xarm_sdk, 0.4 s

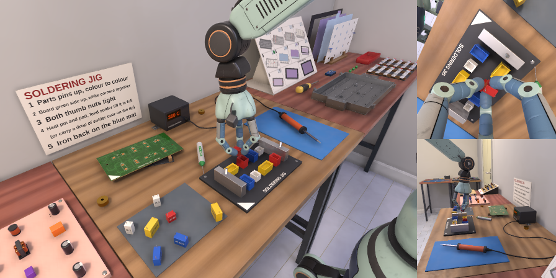R 347 74 912, -17 0 -98, 98 4 -17, 12, tips 0 -12 146, 13 6 146, -13 6 146. Base. Camera 81 491 1269, 55 -62 -56, -76 -65 -2
arm.set_servo_cartesian([346.8, 73.7, 912.1, -170.0, -0.5, 92.3])
arm.set_gripper_position(70)
arm.move_thumb(0.0, -12.4, 145.5)
arm.move_index(12.9, 6.5, 145.8)
arm.move_middle(-13.3, 6.4, 145.9)
base.move(0.0, 0.0, 0.0)

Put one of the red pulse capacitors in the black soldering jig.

arm.set_servo_cartesian([350.6, 36.4, 891.4, -170.0, -0.2, 85.6])
arm.set_gripper_position(0)
arm.move_thumb(0.0, -13.1, 144.8)
arm.move_index(10.2, 6.4, 144.7)
arm.move_middle(-10.2, 5.8, 144.7)
base.move(-0.2, 0.0, 0.0)
